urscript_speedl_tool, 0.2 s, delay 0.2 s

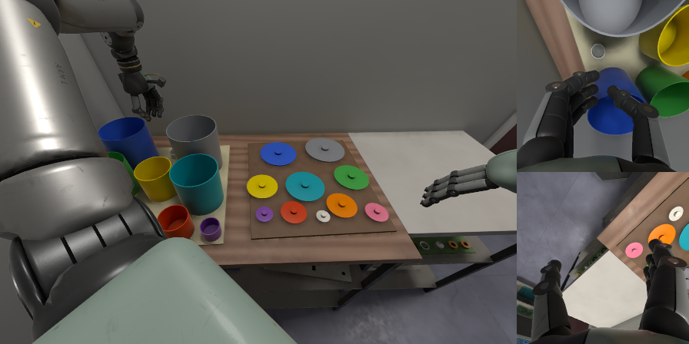R 416 326 210, 0 100 0, -76 0 64, 126, tips 0 -75 145, 23 74 147, 0 74 147, -23 74 147. L -379 352 633, -1 100 -1, -23 -1 -97, 13, tips 0 16 145, 23 -14 147, 0 -15 147, -23 -14 146. Base. Head 40 45. Camera 561, 0 71 70, 100 0 0

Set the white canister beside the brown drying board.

speedl(in_tool([0.000, 0.000, 0.000, 0.00, 0.00, 0.00]), a=5) # right
rq_move(0) # right
set_thumb([0.000, 0.000, 0.000]) # right
set_index([0.000, 0.000, 0.000]) # right
set_middle([0.000, 0.000, 0.000]) # right
set_ring([0.000, 0.000, 0.000]) # right
speedl(in_tool([0.025, -0.034, 0.023, 0.02, 0.01, -0.74]), a=5) # left
rq_move(229) # left
set_thumb([0.000, 0.000, 0.000]) # left
set_index([0.000, 0.000, 0.000]) # left
set_middle([0.000, 0.000, 0.000]) # left
set_ring([0.000, 0.000, 0.000]) # left
set_base([0.000, 0.000, 0.00])
set_head([0.00, 0.00])
